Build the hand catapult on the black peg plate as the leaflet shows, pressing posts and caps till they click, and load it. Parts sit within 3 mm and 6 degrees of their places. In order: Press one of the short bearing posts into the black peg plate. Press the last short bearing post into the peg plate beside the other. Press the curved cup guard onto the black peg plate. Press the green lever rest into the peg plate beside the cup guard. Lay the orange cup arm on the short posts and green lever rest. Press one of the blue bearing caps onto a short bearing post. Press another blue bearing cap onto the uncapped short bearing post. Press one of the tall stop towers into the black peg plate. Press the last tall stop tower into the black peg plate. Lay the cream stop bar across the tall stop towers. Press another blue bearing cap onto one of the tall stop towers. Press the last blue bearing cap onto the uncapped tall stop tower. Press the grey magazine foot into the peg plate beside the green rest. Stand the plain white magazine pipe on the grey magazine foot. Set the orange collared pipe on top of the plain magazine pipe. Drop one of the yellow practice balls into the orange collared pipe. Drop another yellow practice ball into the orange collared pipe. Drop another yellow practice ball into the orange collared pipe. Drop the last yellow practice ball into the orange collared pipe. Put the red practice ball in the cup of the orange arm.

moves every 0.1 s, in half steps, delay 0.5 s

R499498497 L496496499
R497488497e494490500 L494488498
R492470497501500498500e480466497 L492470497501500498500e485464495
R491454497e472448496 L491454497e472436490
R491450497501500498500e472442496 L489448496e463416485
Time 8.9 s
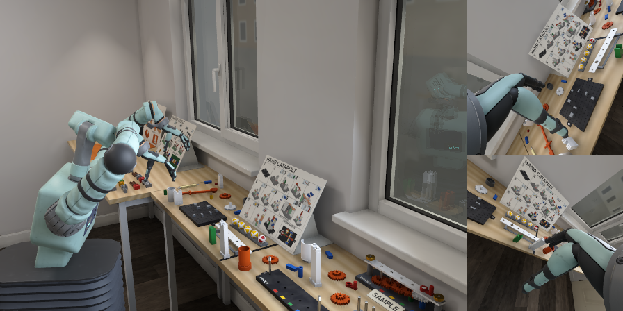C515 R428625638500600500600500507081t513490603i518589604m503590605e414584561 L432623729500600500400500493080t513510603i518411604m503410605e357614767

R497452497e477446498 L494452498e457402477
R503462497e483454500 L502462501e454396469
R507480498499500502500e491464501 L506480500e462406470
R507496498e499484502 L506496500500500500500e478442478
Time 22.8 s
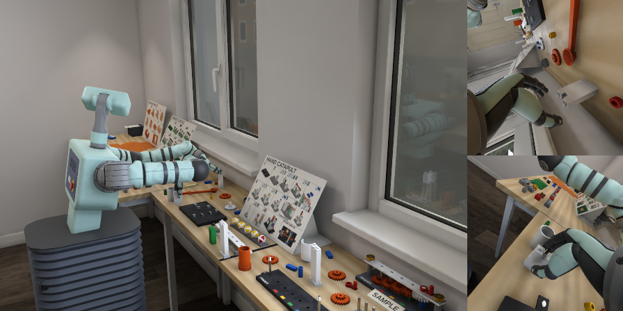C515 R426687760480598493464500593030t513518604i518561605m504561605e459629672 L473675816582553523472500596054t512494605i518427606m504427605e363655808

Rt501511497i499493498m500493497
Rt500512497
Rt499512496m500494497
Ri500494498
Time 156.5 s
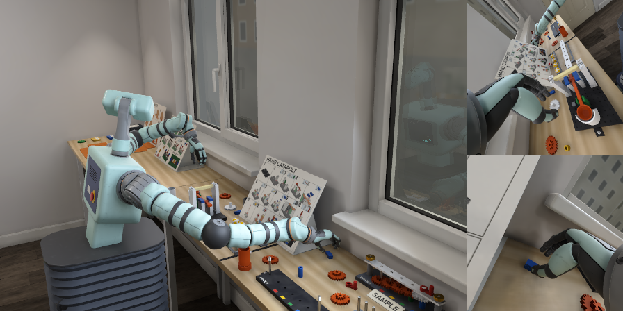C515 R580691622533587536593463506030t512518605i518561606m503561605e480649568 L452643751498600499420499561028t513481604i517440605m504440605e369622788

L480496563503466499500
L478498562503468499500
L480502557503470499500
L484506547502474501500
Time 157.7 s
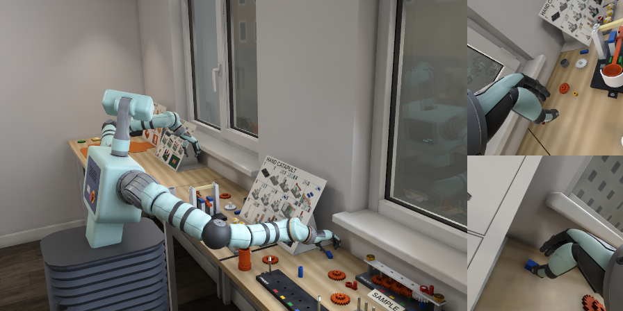C515 R580691622533587535592462506030t512518605i518561606m503561605e480649569 L442645784500600500400500505028t513481604i517440605m504440605e346609784

R502510501486500527500
R503508499483500530500
R502508501483500532500
R502510501483500532500
R499508502485500531500
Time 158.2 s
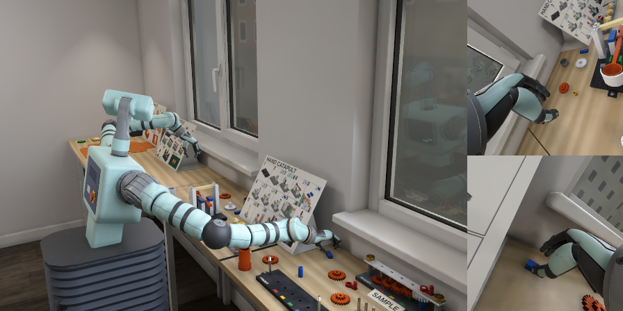C515 R580692622529590533594467507030t512518605i518561606m503561605e482647570 L442645784500600500400500505028t513481604i517440605m504440605e346609784

R497502501492500518500
R497498501
hold
hold
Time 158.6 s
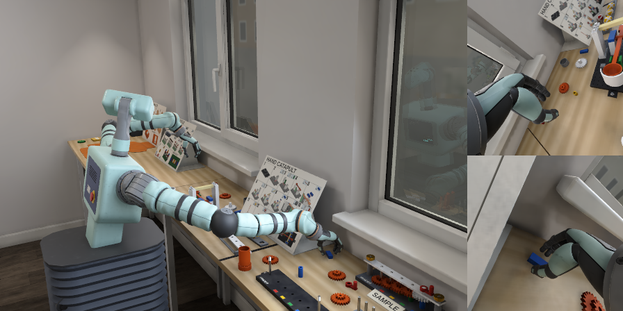C515 R580696622507597521599491510030t512518605i518561606m503561605e488643579 L442645784500600500400500505028t513481604i517440605m504440605e346609784

Rt501509500i500495500m500496501
Rt501512499i501495500m500494499
Rt502515497i501491498m500492497
Rt502515496i500491498m500493497
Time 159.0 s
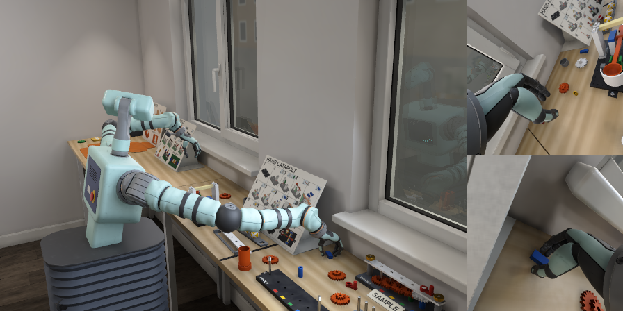C515 R580696622499598518600500510030t512518605i518561606m503560605e489642584 L442645784500600500400500505028t513481604i517440605m504440605e346609784

Rt502514495i500492497
Rt501514495i500492497
Rt501514495
Rt500515495m500496499
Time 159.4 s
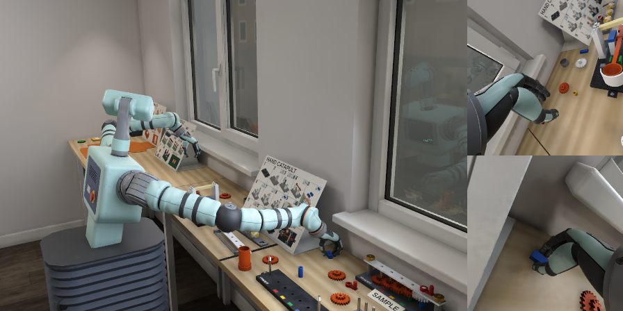C515 R580696622499598518600499510015t514528604i519556605m503555604e489642584 L442645784500600500400500505028t513481604i517440605m504440605e346609784

Ri499492498
Rm501495498
hold
hold
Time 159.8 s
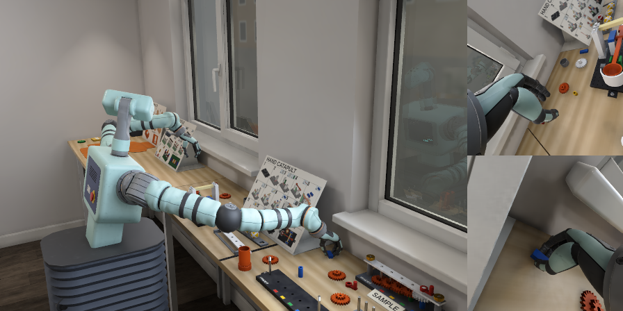C515 R580696622499598518600499510011t514530603i519554605m503554603e489642584 L442645784500600500400500505028t513481604i517440605m504440605e346609784

R497488497506502487500
R495482496514502473500
R491482495516500467500
R491482495516500467500
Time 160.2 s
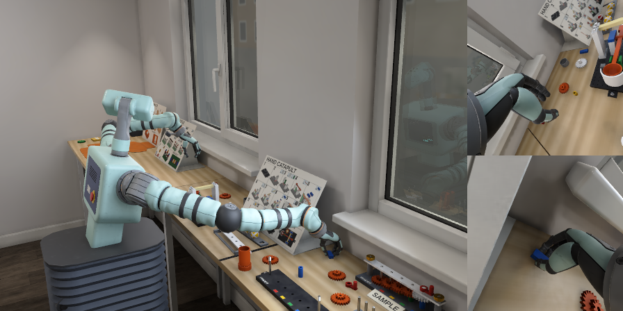C515 R580696622499598518600499510011t513531604i520555605m504555604e489642584 L442645784500600500400500505028t513481604i517440605m504440605e346609784

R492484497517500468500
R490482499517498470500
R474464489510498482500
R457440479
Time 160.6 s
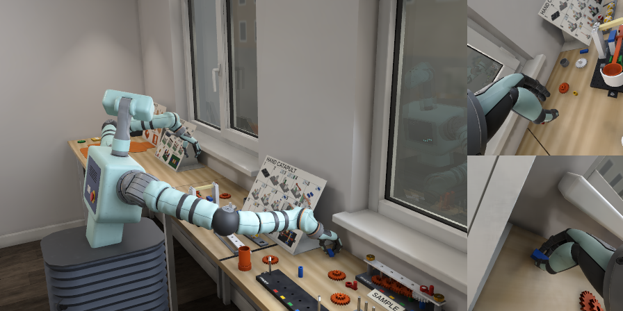C515 R580694622515596525598482508011t513531604i519554605m504555604e486643575 L442645784500600500400500505028t513481604i517440605m504440605e346609784

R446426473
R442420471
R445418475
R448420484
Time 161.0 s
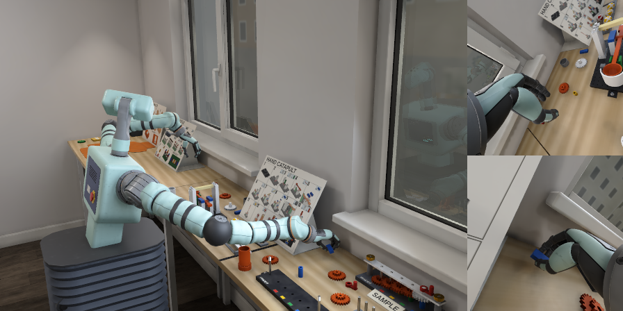C515 R578688621533588535593463506011t513531604i519554605m504555604e479645566 L443646784500600500400500505028t513481604i517440605m504440605e346609784

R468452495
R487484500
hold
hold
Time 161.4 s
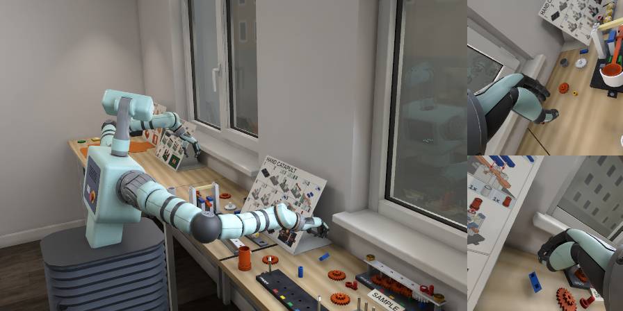C515 R566672615534587535592462506000t513542600i519549603m504550602e472633553 L442645784500600500400500505028t513481604i517440605m504440605e346609784

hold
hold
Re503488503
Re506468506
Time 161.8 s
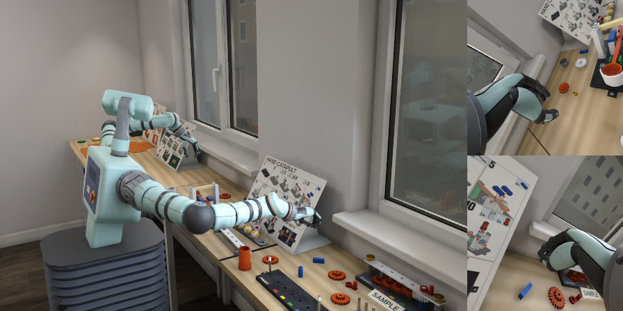C515 R562666615533588535593463506000t513542600i519549603m504550602e469627550 L442646784500600500400500505028t513481604i517440605m504440605e346609784

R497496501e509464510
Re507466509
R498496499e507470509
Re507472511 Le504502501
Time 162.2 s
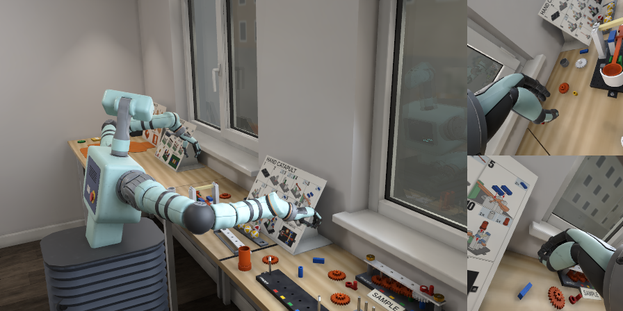C515 R562666615533588535593463506000t513542600i519549603m504550602e470625550 L442645784500600500400500505028t513481604i517440605m504440605e346609784

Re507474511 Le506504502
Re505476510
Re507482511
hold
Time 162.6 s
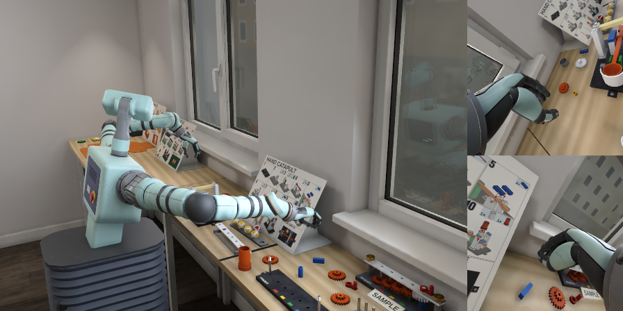C515 R562666615533588535593463506000t513542600i519549603m504550602e471617552 L442645784500600500400500505028t513481604i517440605m504440605e346609784

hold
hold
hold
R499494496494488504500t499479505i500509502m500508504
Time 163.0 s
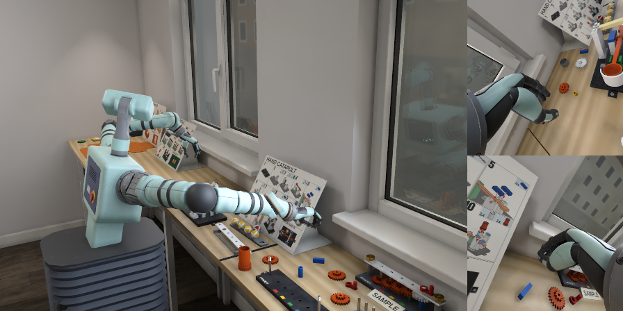C515 R562666615533588535593463506000t513542600i519549603m504550602e472612554 L442645784500600500400500505028t513481604i517440605m504440605e346609784

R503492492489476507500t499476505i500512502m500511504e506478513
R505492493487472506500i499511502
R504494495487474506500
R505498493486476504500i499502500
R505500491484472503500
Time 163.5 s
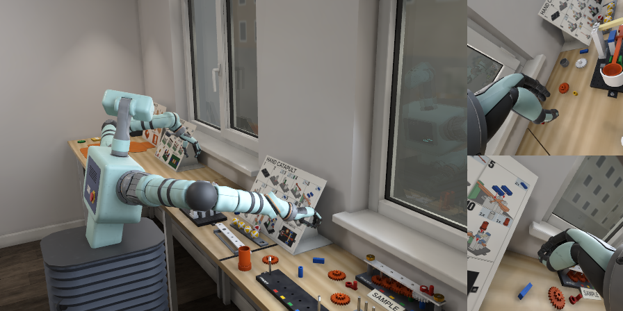C515 R562666615532588535593464508000t513542600i519549603m504550602e472611554 L442645784500600500400500505028t513481604i517440605m504440605e346609784

R503504492484468503500
R502506494484468503500
R504506495484470503500
R503506497485470501500
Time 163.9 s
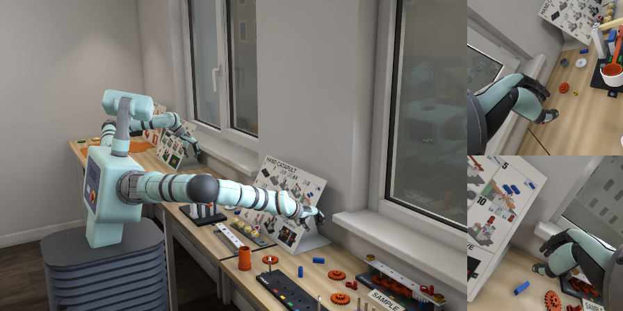C515 R563665613521593531591470529028t512519605i518560606m504560606e474606557 L442645784500600500400500505028t513481604i517440605m504440605e346609784

R501508496485468499500
R503510492484468499500
R503512492484470497500
R502514494484470497500
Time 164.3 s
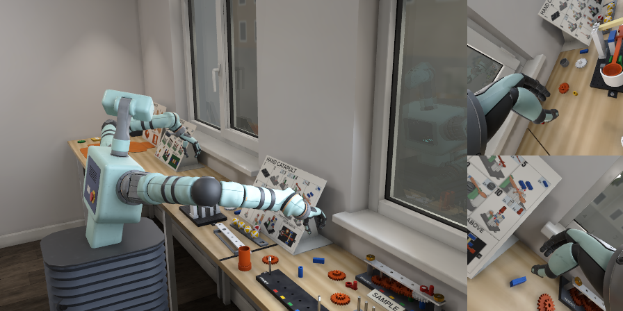C515 R564667611512596523582477553030t512518605i518561605m504560606e477612559 L442645784500600500400500505028t513481604i517440605m504440605e346609784

R502514494484470497500
R502518494483470494500e517532523
R503522492484470492500e516538522
R503526492486472493500e517536525
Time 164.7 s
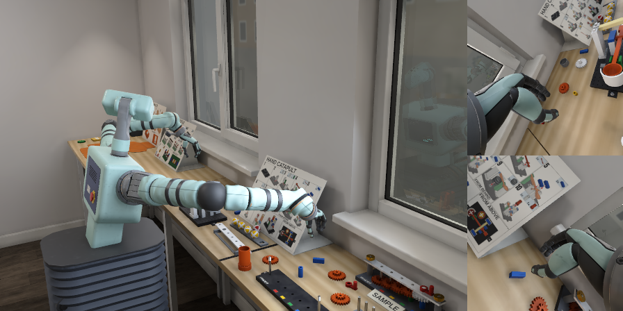C515 R565670610508599514566484573030t512518605i518561605m504560606e480616563 L442645784500600500400500505028t513481604i517440605m504440605e346609784

R500534494486472493500e514534526
R500544494488474492500e514538526
R499546496492480493500e510538525
R499542497495490496500e508534520
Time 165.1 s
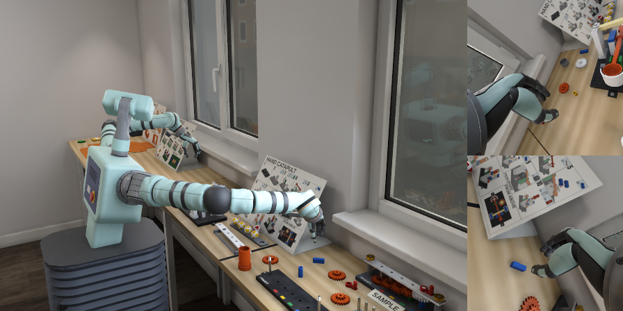C515 R566674608510599504546492588030t512518605i518561605m504560606e484622567 L442646784500600500400500505028t513481604i517440605m504440605e346609784

R498528499
R497510501
hold
R496496499
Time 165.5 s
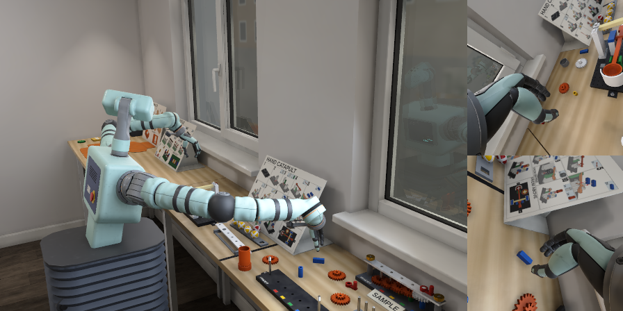C515 R567684607516599497527498596030t512518605i518561605m504560606e486630572 L442645784500600500400500505028t513481604i517440605m504440605e346609784

hold
hold
hold
R497502501
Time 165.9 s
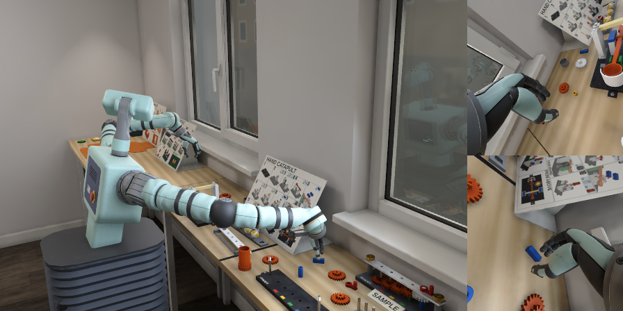C515 R568689607517599496524500597030t512518605i518561605m504560606e486633573 L442645784500600500400500505028t513481604i517440605m504440605e346609784

R497514501
R498520499
R498514499
R499504504
R499502508498500499500
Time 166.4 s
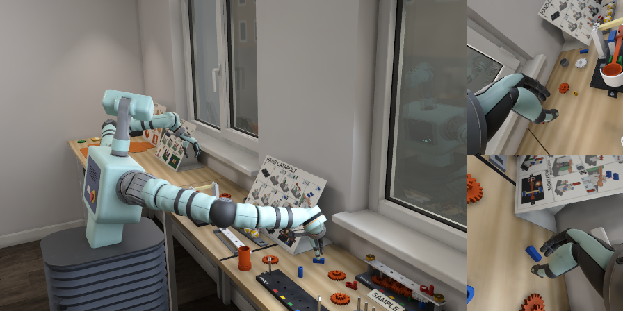C515 R567689607517599496524500597030t512518605i518561605m504560606e486633573 L442645784500600500400500505028t513481604i517440605m504440605e346609784

R501502511
R501502511
R502502511i500502501
R502500513
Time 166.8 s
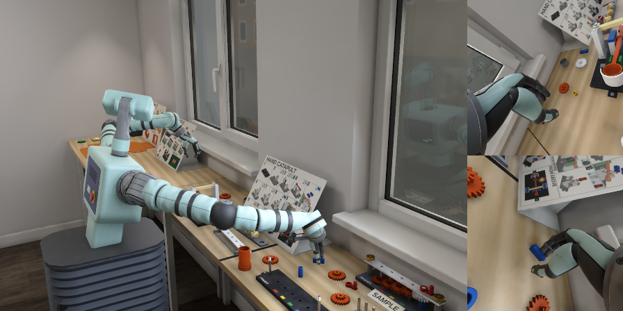C515 R568693607517599497524499597029t512518605i518560605m504560606e487635574 L442645784500600500400500505028t513481604i517440605m504440605e346609784

R500498513
R500492513
R500486513
R500480513i500499499
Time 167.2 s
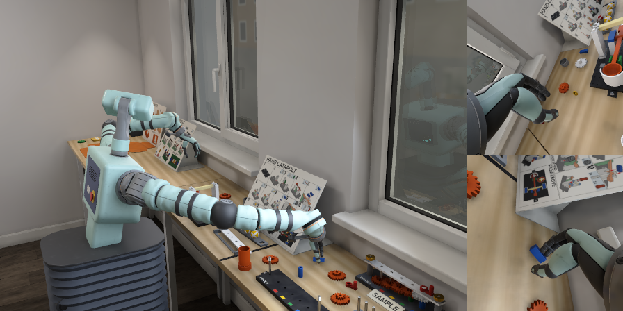C515 R568693609517598496524500597030t512518605i518561605m504561606e488635576 L442646784500600500400500505028t513481604i517440605m504440605e346609784

R501482511
R499488504
R498492499
hold
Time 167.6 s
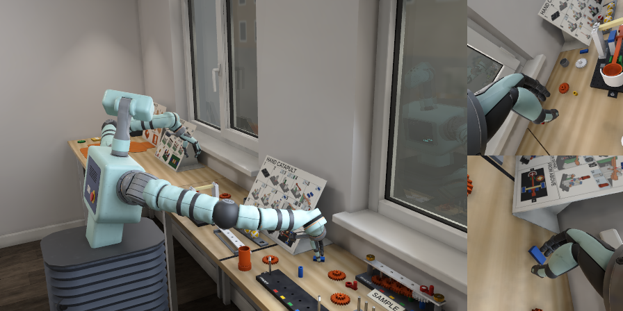C515 R569693612517598496524500597030t512518605i518561606m504561606e488635577 L442645784500600500400500505028t513481604i517440605m504440605e346609784

hold
R496514501
R493530502
R496528501
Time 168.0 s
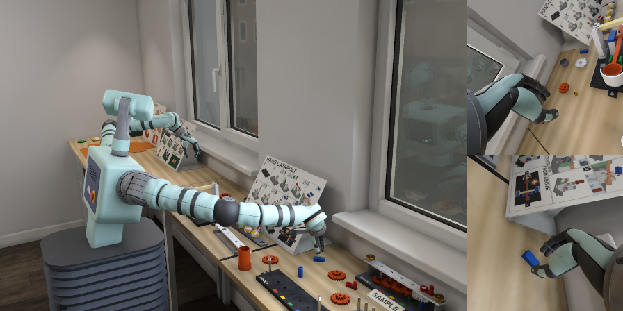C515 R569690614517598496524500597030t512518605i518560605m504561606e489634578 L442645784500600500400500505028t513481604i517440605m504440605e346609784

R498516499
hold
R496498501
hold
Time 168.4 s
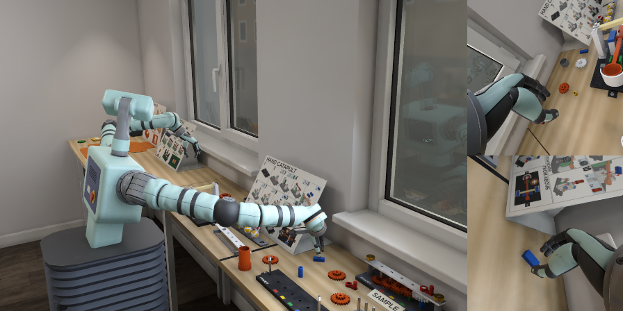C515 R569693614517598496524500597030t512518605i518560605m504561606e489636578 L442645784500600500400500505028t513481604i517440605m504440605e346609784

hold
Rt501508500i500496501m500494500
Rt501512499i501495500m499493498
Rt502515497i501491498m500492497
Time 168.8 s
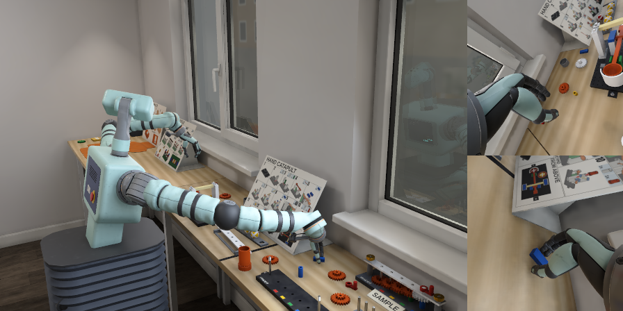C515 R569696614517598496524500597030t512518605i518560605m504561606e489638579 L442645784500600500400500505028t513481604i517440605m504440605e346609784

Rt502515496i501491498m500492497
Rt502514496i500492498m500492497
Rt502514495i500492497m500492496
Rt501515495i500492497
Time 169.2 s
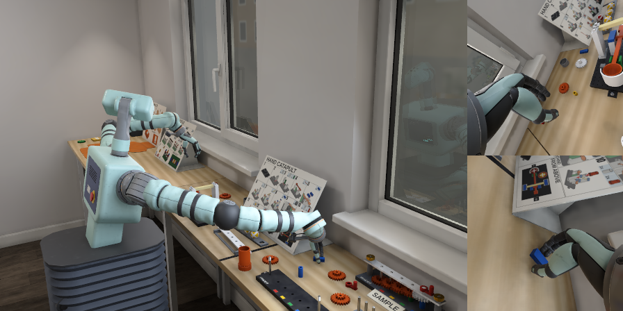C515 R569696614517598496524500597021t513523605i518558606m504557605e489638579 L442645784500600500400500505028t513481604i517440605m504440605e346609784

Rt500515495
Rt499515494m500495498
hold
Rt500516494
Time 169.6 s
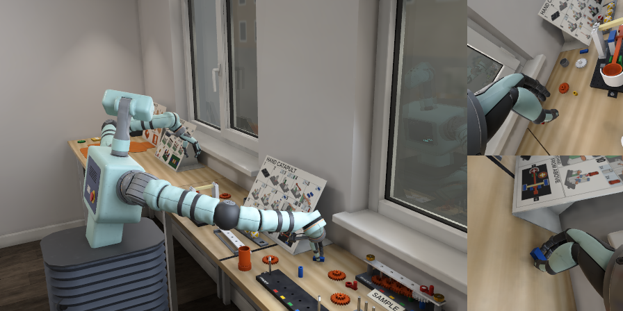C515 R569696614517598496524500597011t514529604i519554605m503552603e489638579 L442645784500600500400500505028t513481604i517440605m504440605e346609784

hold
R498492499
R498468499
R496438499
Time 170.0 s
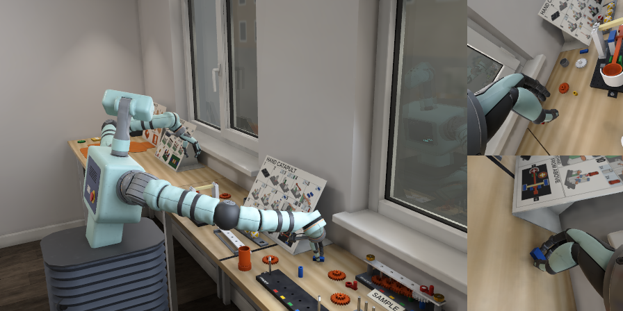C515 R569696614517598496524500597011t514529604i520553604m503552603e489638579 L442645784500600500400500505028t513481604i517440605m504440605e346609784

R494412500
R490400503e497448484
R470406513500504500500e487442466
R447420526499508502500
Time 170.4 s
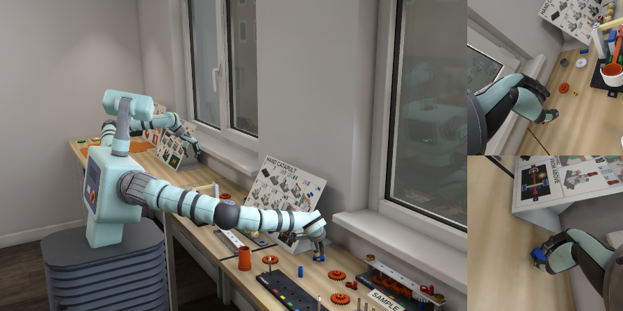C515 R569694614517598496524500597011t514529604i520553604m503552603e489636578 L442645784500600500400500505028t513481604i517440605m504440605e346609784

R431434535499508502500
R422446543501510503500
R415456549501512503500
R416462553499512502500
